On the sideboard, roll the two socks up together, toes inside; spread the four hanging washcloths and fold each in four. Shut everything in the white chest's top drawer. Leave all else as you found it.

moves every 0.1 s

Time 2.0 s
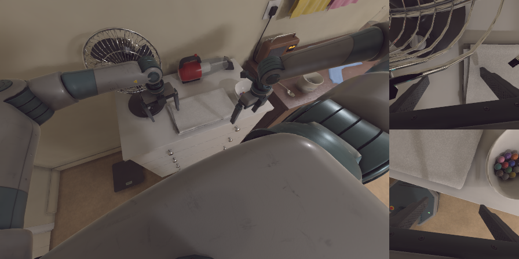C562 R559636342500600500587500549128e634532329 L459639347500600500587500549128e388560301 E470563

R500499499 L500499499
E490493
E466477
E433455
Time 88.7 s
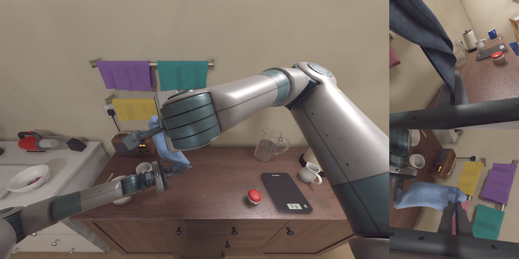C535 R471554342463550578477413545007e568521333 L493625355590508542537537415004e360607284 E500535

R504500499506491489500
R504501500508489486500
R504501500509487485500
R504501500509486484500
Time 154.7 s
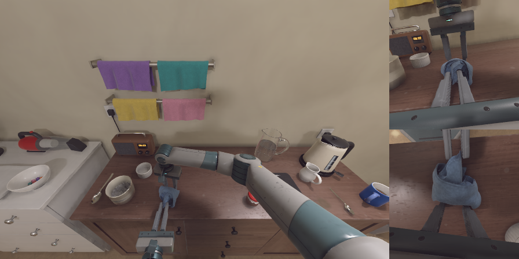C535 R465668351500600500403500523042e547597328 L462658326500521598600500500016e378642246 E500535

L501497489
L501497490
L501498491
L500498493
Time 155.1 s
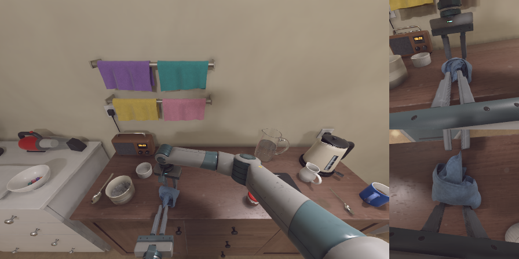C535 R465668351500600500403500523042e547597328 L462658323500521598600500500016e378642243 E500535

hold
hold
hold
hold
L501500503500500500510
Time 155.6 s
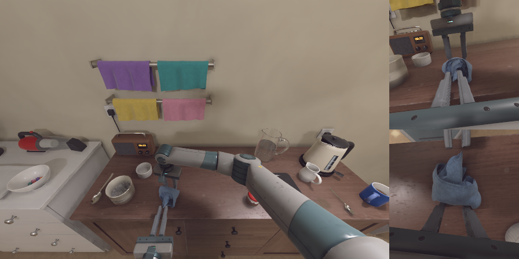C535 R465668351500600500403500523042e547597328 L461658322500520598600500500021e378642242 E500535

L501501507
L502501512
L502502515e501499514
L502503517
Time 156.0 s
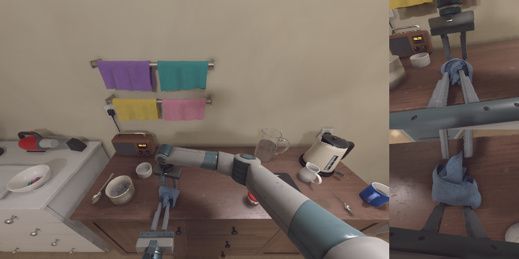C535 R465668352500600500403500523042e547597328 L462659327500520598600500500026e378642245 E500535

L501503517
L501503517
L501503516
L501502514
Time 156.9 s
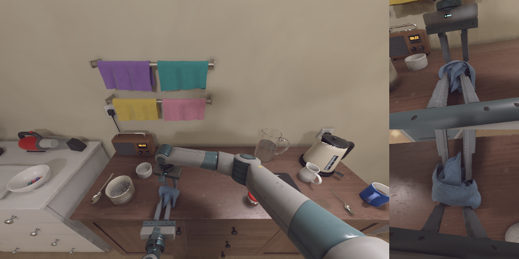C535 R465668351500600500403500523042e547597328 L462660335500520598600500500026e380642251 E500535

L501499499500500501495
hold
L501499499500500500495
hold
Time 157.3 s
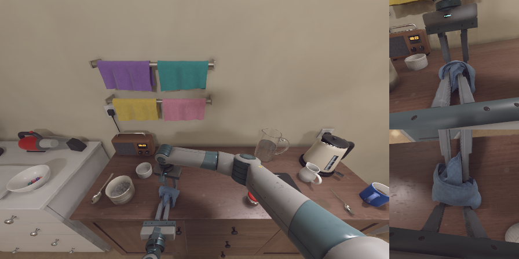C535 R465668351500600500403500523042e547597328 L462660335500521598600500500016e380642251 E500535

L501499499500500500495
hold
L501499500500500500497
hold
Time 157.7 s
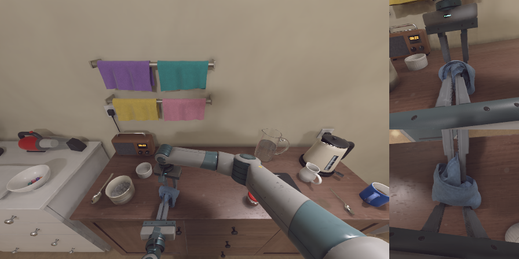C535 R465668351500600500403500523042e547597328 L462660336500521598600500500006e380642251 E500535

L500499499500500500497
hold
hold
L501499499
hold
L501499499500500500504
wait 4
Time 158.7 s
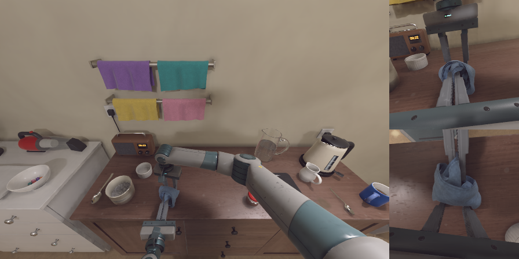C535 R465668351500600500403500523042e547597328 L462660335500521598600500500004e379641251 E500535

R506493502500502501540 L501493500502500501500
R512487505500503502540 L501486500503500502500e499498505
R520479509499505504540 L501477501505501502500e498497507
R525475511498506505515 L501470501507501502500e497497507
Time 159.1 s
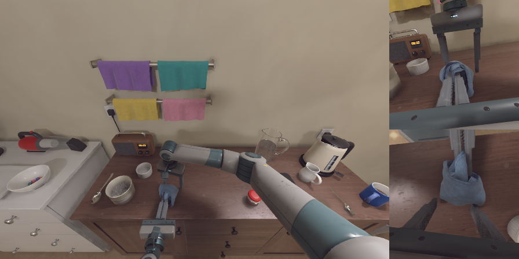C535 R469664353498600500403498526084e552596329 L462657336501518598600502499004e379641252 E500535

R528472513497506505500 L501467502508501503500e498498506
R528471513497506505500 L501466501508500503500e499498506
R528471513497506505500 L501466501507500503500e500497507
R528472512497507505500 L502465502507501503500e499497508
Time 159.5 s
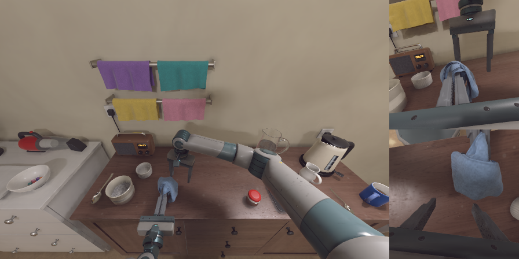C535 R480653359491599496407492535090e564593330 L462643336501508600600505499004e378640253 E500535

R527475510495507506500 L503466504508503506500e495494511
R525479506493508508500 L506467506508506509500e490489515
R523483503492508509500 L508470508507510512500e483482518
R521487501490509511500 L510470509507513515500e478477520
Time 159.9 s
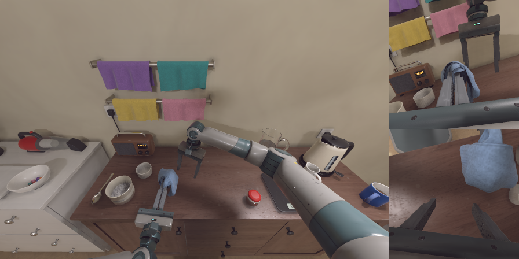C535 R488646361480597490412486545090e575592329 L464632339509500600598517491004e375637258 E500535

R520488499490509511500 L510472509507514516500e475473521
R520489499489509512500 L511471509507514516500
R520488499489509512500 L511471509507514516500
R520489499489509512500 L512471509507515517500
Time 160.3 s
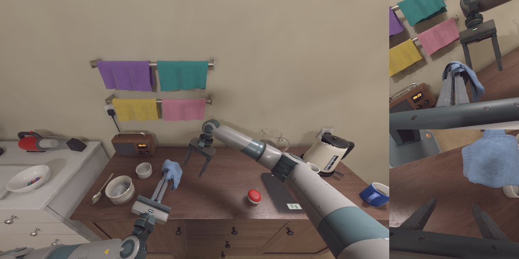C535 R495642361464591480420481557090e586595325 L468622343527495596590538477004e367627265 E500535

R520488499489509511500 L511471509507515517500
R521488499489509511500 L511472509507515517500
R521488499489509512500 L510472509507514516500e478460522
R521488499489509512500 L511472509507514516500
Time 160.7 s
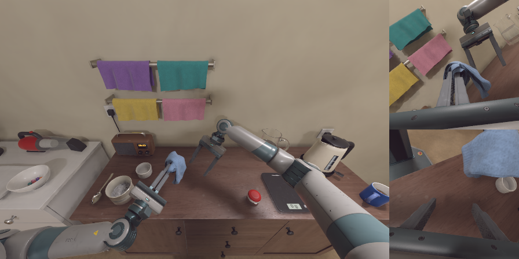C535 R503638361449582474430478568090e595598320 L471612346545494589575558467004e359614273 E500535

R520488499490509512500e522507486 L511472508507514517500
R519488500490509512500e521506486 L511472508507514517500
R519489500489509512500 L510473507507514517500
R517490499489508512500 L510473506507514516500
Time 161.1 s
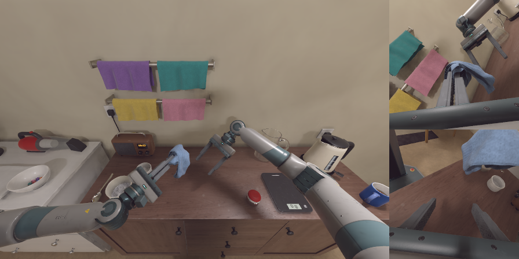C535 R510634361434569470442478579090e604601314 L475602350560497580554575461004e352599279 E500535

R514491498489506511500 L510471505510513515500
R512493497489504511500 L510469505513511514500
R509495497489503511500 L509469504516510513500
R507496496489502511500 L510469503517510512500
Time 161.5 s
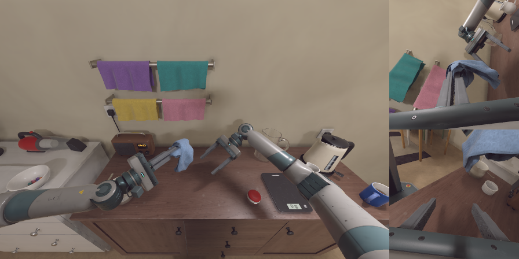C535 R514632360423555466449482584090e607605310 L478592352571497570535588469004e349587283 E500535

R506497496489502511500 L510469502517510512500e496474510
R506497496489502511500 L510469502517510512500
R506497496489502512500 L509469502517510512500
R506496496489502512500 L510470502516510512500
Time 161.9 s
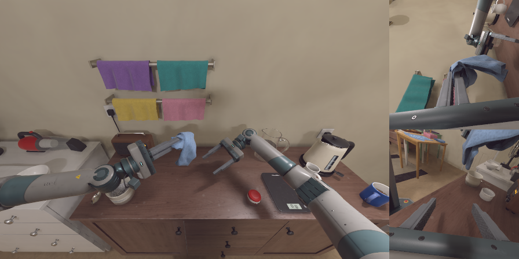C535 R516631359416538461454487588090e606609307 L482581353580494559518597485004e348578286 E500535

R506497496489502511500 L510470502516509512500
R506497496489502511500 L510470502517509512500
R507497496489502511500 L509469501517510512500
R507497497489502511500 L509470501517510512500
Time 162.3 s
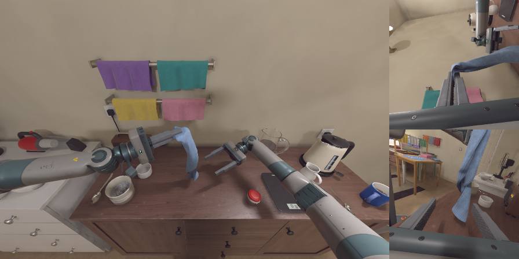C535 R518630358411520460458493590090e604614304 L485570354588495548503600505004e347568290 E500535

R507496497489502511500 L509470501517510512500
R507497497489502511500 L509472501516509512500
R506497498491501509500 L508476501513508510500
R505498498493501507500 L506482501510506507500
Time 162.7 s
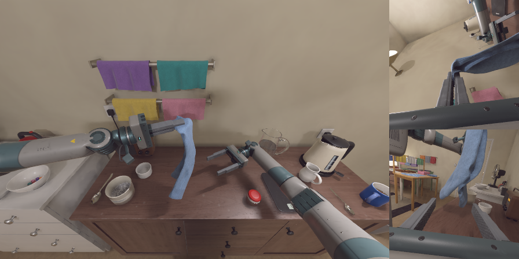C535 R520629358408504460460499592090e602618302 L488561355593499538491597524004e348559293 E500535

L503490500506503504500
L501495499
hold
hold
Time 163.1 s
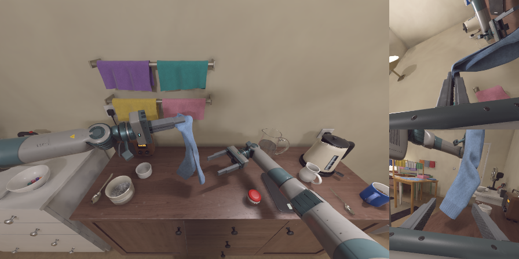C535 R521629358408501461461500592090e602619302 L488559355593500536489596528004e349557294 E500535

hold
hold
hold
L501499498
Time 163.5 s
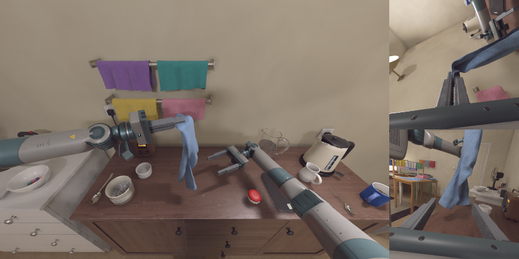C535 R521629358408501460460500592090e602619302 L488559355593500536489596527004e349557294 E500535

R499499498
hold
hold
L501499498
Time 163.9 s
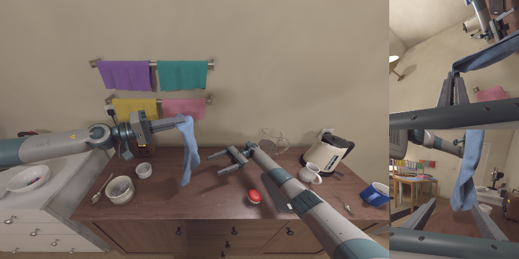C535 R520629358408501460460500592090e602619302 L489559355593500536489596527004e349557294 E500535

hold
hold
hold
hold
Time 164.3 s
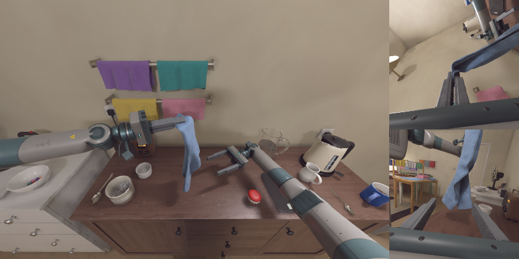C535 R520629358408501460460500592090e602619302 L489559355593500536489596527004e349556294 E500535

hold
L501498499516500506500
L501499499531500513500
L501499499541500517500
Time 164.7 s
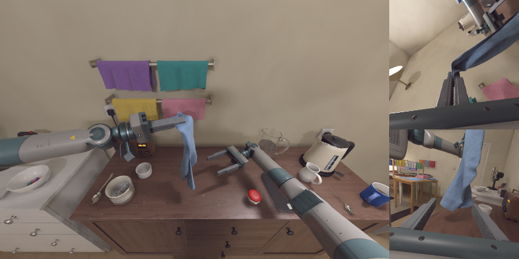C535 R520629358408501460460500592090e602619301 L489559355593500536481585549004e349556294 E500535

L501499498543500517500
L501498498543500517500
L501499498543500517500
L501499498544500518500
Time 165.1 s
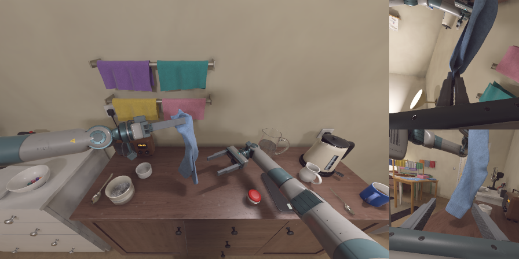C535 R520629358408501460460500592090e602619302 L489559355593500536467542585004e349554294 E500535

L501499498544500518500e501489502
L501498499544500518500
L501498498543500518500
L501499498543500517500
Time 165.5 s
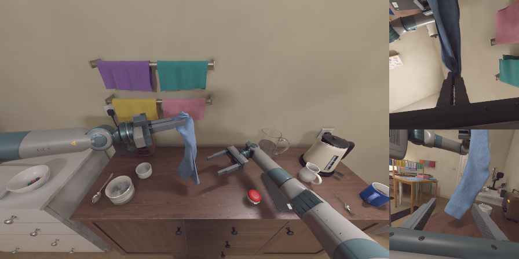C535 R520629358408501460460500592090e601619301 L488559355593500536464483592004e349549294 E500535

L501499498543500517500e503484503
L502499498543500518500
L502499498543500518500
L502499498543500518500
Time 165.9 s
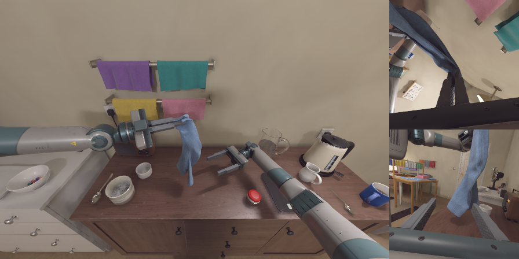C535 R520629358408501460460500592090e601619301 L489559355593500536474432568004e350542295 E500535

L501499498544500518500
L501498498544500518500e504488503
L501499498544500518500
L501499498543500518500e503489502
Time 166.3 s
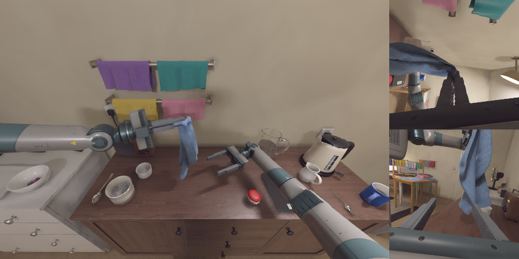C535 R520629358408501460460500592090e601619302 L489559355593500536492402520004e351538295 E500535

L501499499544500518500e504489503
L501499499544500518500
L501499499544500518500
L501500498543500517500e504491503
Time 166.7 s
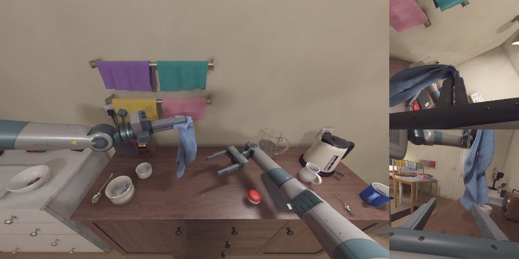C535 R520629358408501460460500592090e601619301 L489559355593500536513407466004e352534296 E500535

L501499498543500517500
L501499498544500518500
L501498498544500518500e505491503
L501499498544500518500
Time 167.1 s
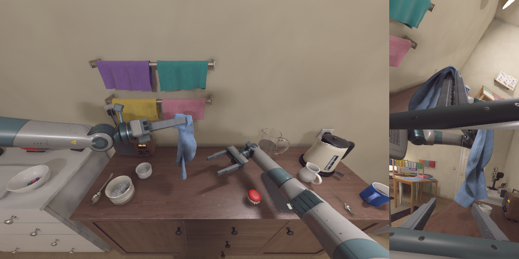C535 R520629358408501460460500592090e602620301 L489559355593500536530443423004e353531296 E500535

L501499499541500517500
L500499499528500512500
L500499499514500506500
hold
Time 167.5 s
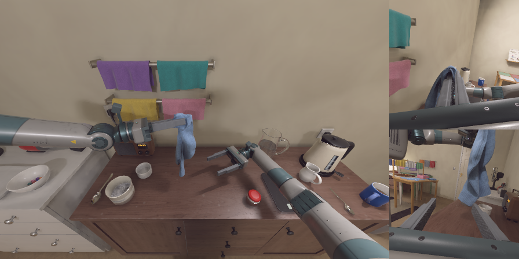C535 R520629358408501460460500592090e601619301 L489559355593500536535474410004e354529296 E500535

L501499498501500500500
hold
hold
hold
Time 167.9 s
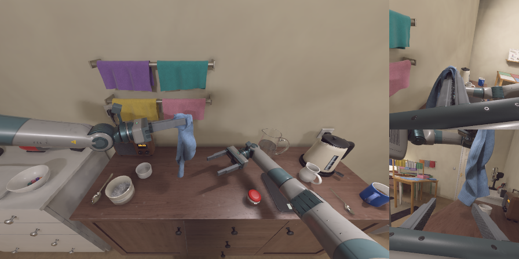C535 R520629358408501460460500592090e601619301 L489559355593500536535474410004e354529296 E500535

hold
hold
hold
hold
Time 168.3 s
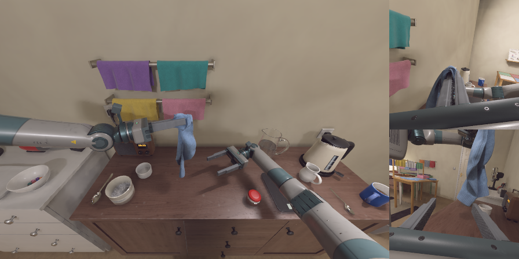C535 R520629358408501460460500592090e601619301 L489559355593500536535474410004e354529296 E500535

hold
L500499499501500500500
hold
hold
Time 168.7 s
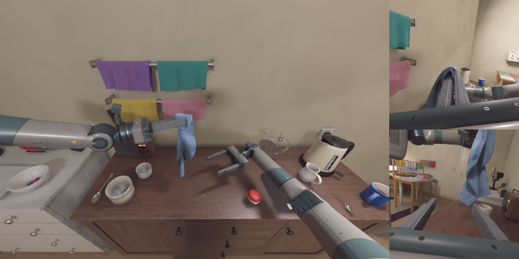C535 R520629358408501460460500592090e601619301 L489559355593500536535475410004e354529296 E500535

hold
hold
hold
hold
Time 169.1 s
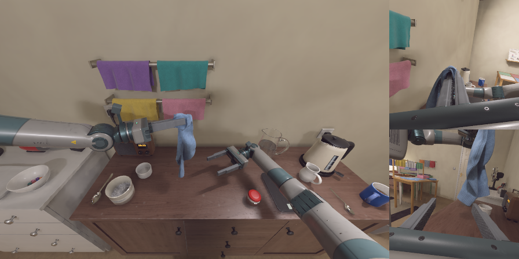C535 R520629358408501460460500592090e601619301 L488559355593500536535475410004e354530296 E500535

hold
hold
hold
hold
hold
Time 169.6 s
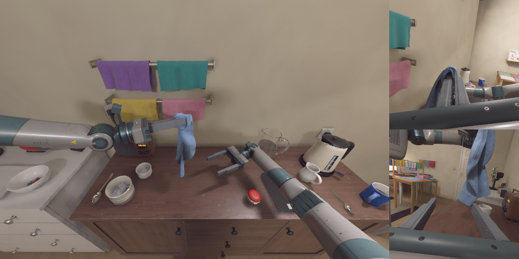C535 R520629358408501460460500592090e601619301 L488559355593500536535475410004e354530296 E500535

hold
hold
hold
R498491502500500500525
R495482506
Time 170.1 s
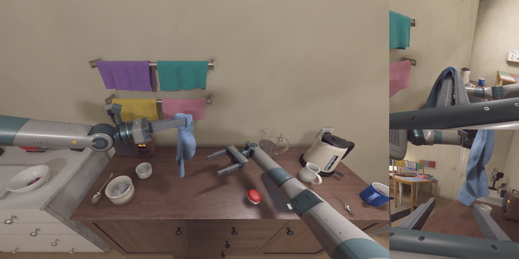C535 R520628358408501460460500592111e601619302 L488559355593500536535475410004e354530296 E500535

R491472510500501500500e497488512
R489465512e497486514
R488461514500502501500e496485515
R488460514
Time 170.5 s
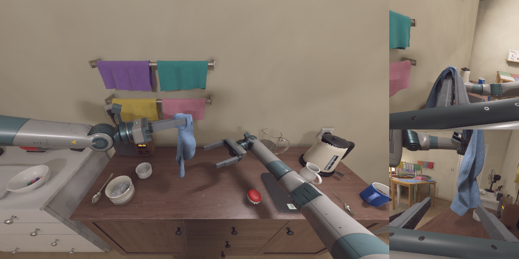C535 R516616363408500462462500592115e601615306 L488559355593500536535475410004e354530296 E500535

R487460514
R487460514500501500500
R486460513500502500500
R485460511
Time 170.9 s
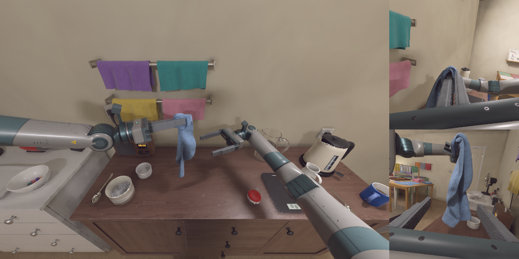C535 R511602369407500463463500593115e598610311 L489559355593500536535474410004e354530296 E500535

R480462503e493487512
R476465496e494490509
R473468490e494494507
R471469488e493496506
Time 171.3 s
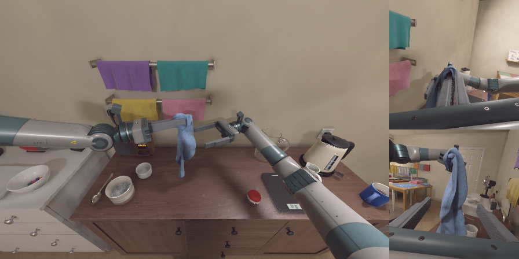C535 R502589368407500464464500593115e597606315 L489559355593500536535474410004e354529296 E500535

R468474486e491498505
R466479485e488500505
R463487484e485503504
R462492483e483506503
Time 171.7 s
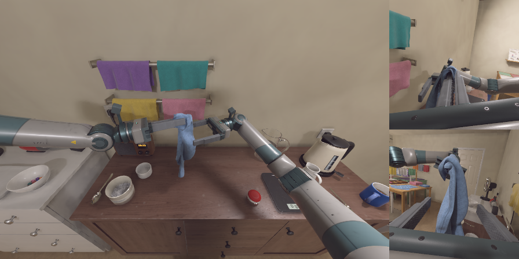C535 R489583363407500464464500593115e593606316 L488559355593500536535475410004e354530296 E500535

R461496482e482507503
R462497483e482506503
R468497485 L502499498
R477497489
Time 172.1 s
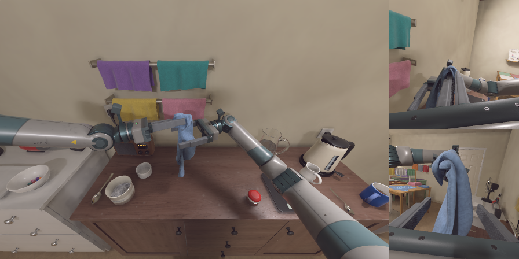C535 R476582358407500464464500593115e588608317 L489559355593500536535475410004e354529296 E500535

R488498493
hold
hold
R501499499
hold
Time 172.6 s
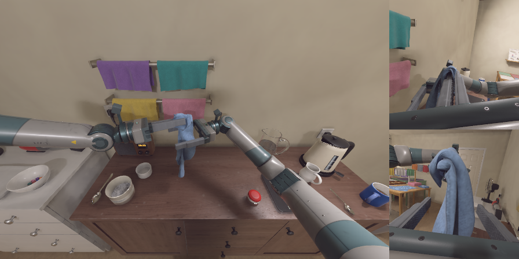C535 R474582357407500464464500593115e586608317 L489559355593500536535474410004e354529296 E500535

R501499499500500501460
R501499499500500500460
R501499499500500500460
R501499499500500500460
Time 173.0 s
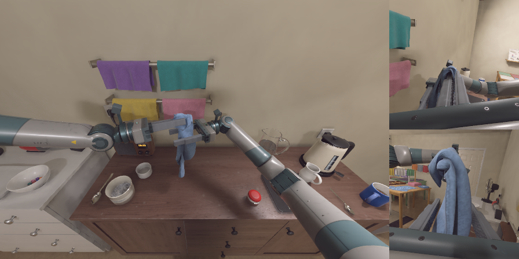C535 R474582357407500464464500593056e586608317 L489559355593500536535474410004e354529296 E500535

R501499498500500500460
R501499498500500500473
hold
R501499499
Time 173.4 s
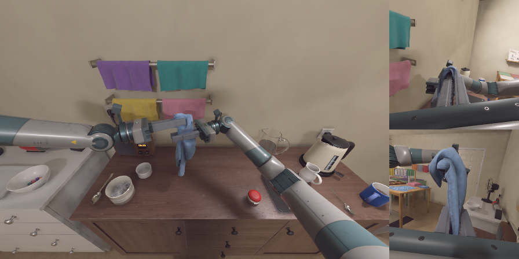C535 R474582357407500464464501593014e586609317 L489559355593500536535474410004e354529296 E500535

hold
hold
hold
hold
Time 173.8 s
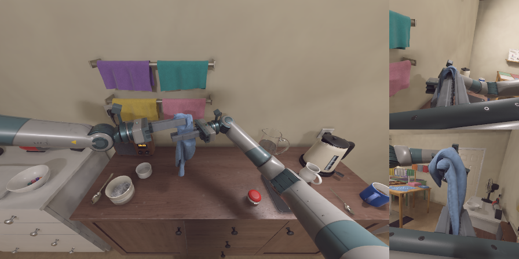C535 R474582357407500464464501593014e586609317 L489559355593500536535474410004e354529296 E500535

hold
hold
hold
hold
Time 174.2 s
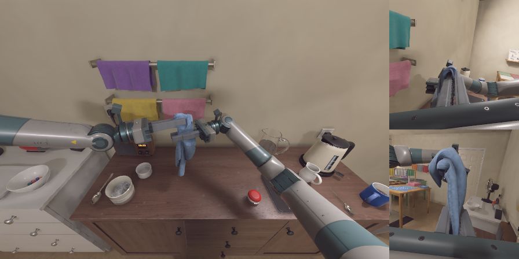C535 R474582357407500464464501593014e586609317 L489559355593500536535474410004e354529296 E500535

hold
hold
hold
hold
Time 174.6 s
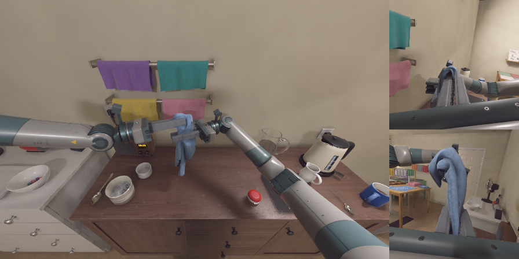C535 R474582357407500464464501593014e586609317 L489559355593500536535474410004e354529296 E500535

hold
hold
hold
hold
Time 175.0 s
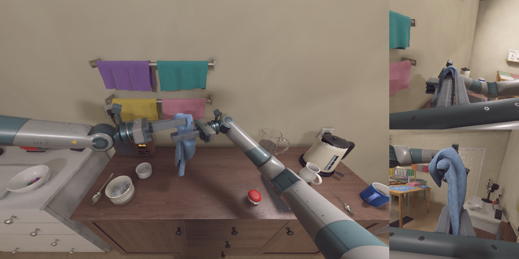C535 R474582357407500464464501593014e586609317 L489559355593500536535474410004e354529296 E500535

hold
hold
hold
hold
